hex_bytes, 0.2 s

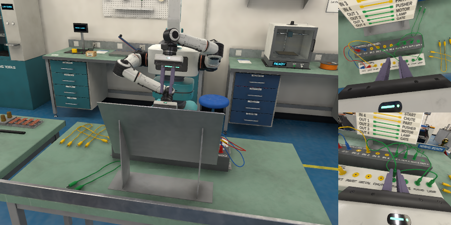R -28 628 1280, -15 44 -89, -99 0 16, 13. L -3 413 1232, -7 95 -31, -98 -1 18, 30. Base. Camera 725, 1 39 92, 100 -3 0

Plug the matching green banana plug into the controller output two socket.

800800800800800800FF3800800800800800800C33800800800
